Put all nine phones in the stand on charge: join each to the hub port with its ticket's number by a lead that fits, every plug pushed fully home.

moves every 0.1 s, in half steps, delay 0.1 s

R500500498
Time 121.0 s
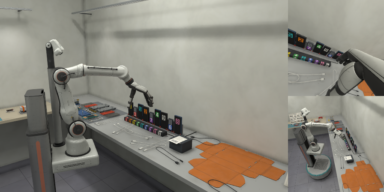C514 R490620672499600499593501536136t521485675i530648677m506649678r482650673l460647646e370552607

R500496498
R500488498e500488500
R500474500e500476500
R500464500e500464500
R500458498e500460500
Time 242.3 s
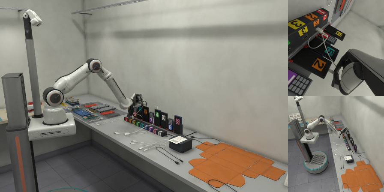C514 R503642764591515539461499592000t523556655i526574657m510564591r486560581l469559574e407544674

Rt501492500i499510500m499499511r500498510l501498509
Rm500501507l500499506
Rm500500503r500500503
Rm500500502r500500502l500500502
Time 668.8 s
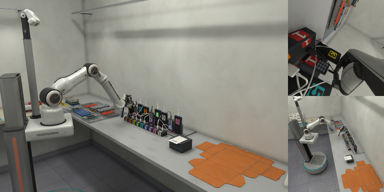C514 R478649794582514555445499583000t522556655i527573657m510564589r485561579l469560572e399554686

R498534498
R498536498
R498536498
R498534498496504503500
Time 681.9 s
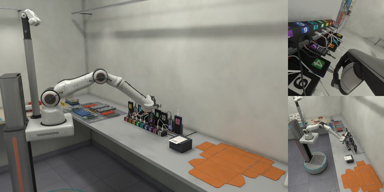C514 R529639736573521565434500575000t525557655i527573657m509564589r486561579l469559572e423559649

hold
R498490498
hold
hold
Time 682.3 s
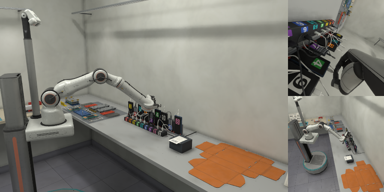C514 R529638736573521565434500575000t525557655i527573657m509564589r486561579l469559572e423559649

hold
hold
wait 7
R497500496
R497506496
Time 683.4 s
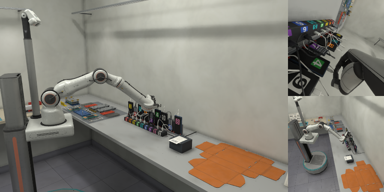C514 R529638736573521565434500575000t525557655i527573657m509564589r486561579l469559572e423559649

R496510499
R496514499t502517491i503484490m500500499l500501500
R496516499t502518490i503483489
hold
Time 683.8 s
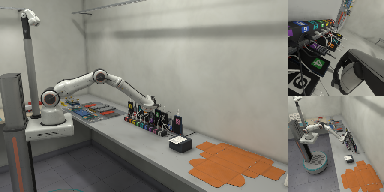C514 R529638736574520565434501575000t524557655i527573657m509564589r486561579l469559572e423560649

R496510499t503519489i504482488
R496508499
R495504497
R495502497
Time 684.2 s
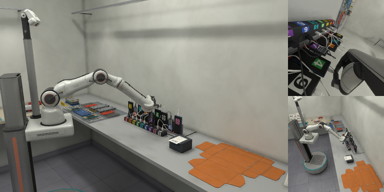C514 R529639736573521565434501575000t524557655i527573657m509564588r486561579l468560572e423560649

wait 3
R496504499t503517491i504484490
R496506499t502515492i503486491
R496510499t502514493i503487492
R496516499t502513493i503488492
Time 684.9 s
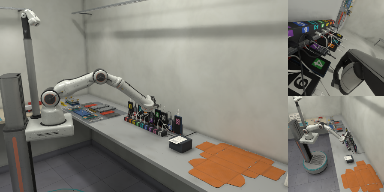C514 R529639736574521565434501575000t524556655i527573657m509564588r486561579l468560572e423560649

R496520499t502512494i503488493
R496524499
R497530494t502511494i499488492
R498542490i494490493
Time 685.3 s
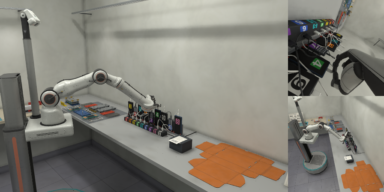C514 R529638737573520565434500575000t525556655i535573658m509564588r486561579l468560572e423560650

hold
hold
R498522498t505510495
R498514498
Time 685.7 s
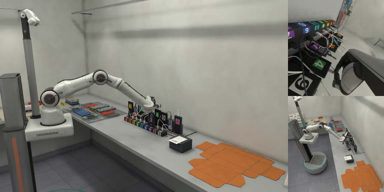C514 R529640736573520565434500575000t520557655i526574657m509564588r486561579l468560572e423561649

R497506496
R497500496
hold
hold
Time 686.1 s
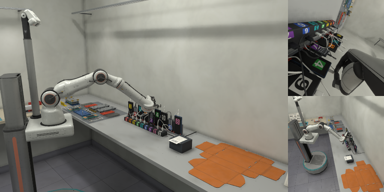C514 R529640736573521565434500575000t521557655i527574657m509564588r486561579l468560572e423560649

Rt505508496i502491495m500500502r500500501l501499501
Rt504500498i500500497m500499507r500499502l501498505
Rt504492499i499510499m500498513r500498507l501497509
Rt503489500i498513500m500499508r500497508l501497509
Ri499512501
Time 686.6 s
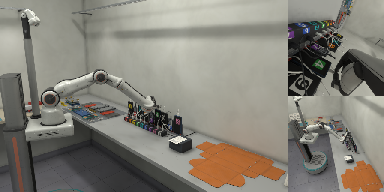C514 R529640735573521565434500575000t524552654i526580656m509562599r486559585l469557579e423560649

Ri499505501m499500503r500500503l501499504
Ri500501500r500500503
Rm500500503r500500503
R498496498m500500503r500500503
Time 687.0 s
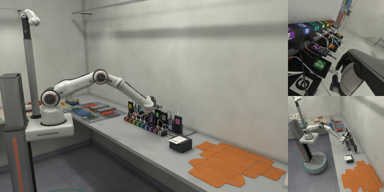C514 R529640735573521565434500575008t524546654i525588657m509562602r486558591l470555585e423560649

Rm500500503r500499502
R495494495r500499502
R491492491
R484484486
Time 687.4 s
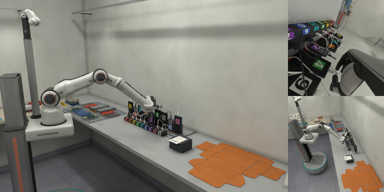C514 R528639735573521564434500575008t524546654i525588657m509562605r486557594l470555585e423560649

R472476478
R467462459500500502500
R468452436497500507500
R476454413494500511500
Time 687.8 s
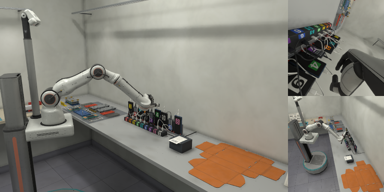C514 R523633728574522564434500575008t524546654i525588657m509562605r486557594l470555585e420551646

R490466396492500515500
R498476383491502520500
R502480382491500518500
R501482380488500516500
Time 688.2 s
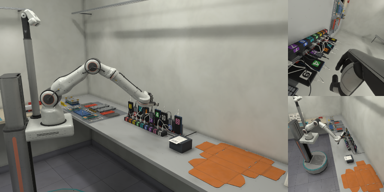C514 R520627706571534562435497576008t524546654i525588657m509562605r486557594l470555585e415541636

R503482380486500516500
R502482384486500516500
R503484388484500515500
R502486400483500511500
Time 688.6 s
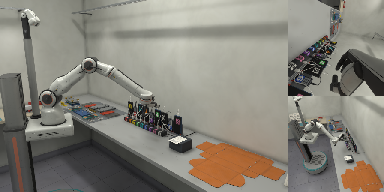C514 R520624681566547559435496576008t524546654i525588657m509562605r486557594l470555585e413538626

R501486415485500508500
R500490437489500508500
R500494460493500505500
R500498476494500503500
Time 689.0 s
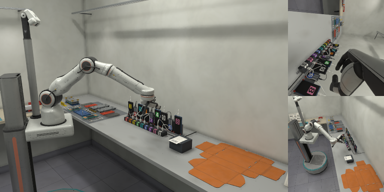C514 R521622664563555555435499576008t524546654i525588657m509562605r486557594l470555585e412537619

R500498486
R499498494498500500500
hold
hold
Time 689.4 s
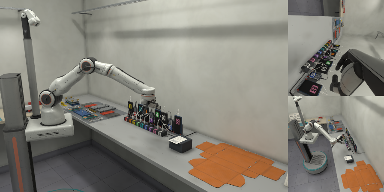C514 R521622662562557554434500575008t524546654i525588657m509562605r486557594l470555585e412538618

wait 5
R496498501
hold
hold
hold
hold
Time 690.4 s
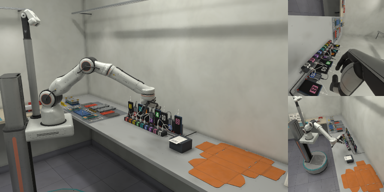C514 R521622662562557554434500575008t524546654i525588657m509562605r486557594l470555585e412537618

hold
hold
hold
hold
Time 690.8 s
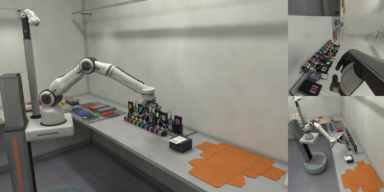C514 R521622662562557554434500575008t524546654i525588657m509562605r486557594l470555585e412537618

hold
hold
hold
hold
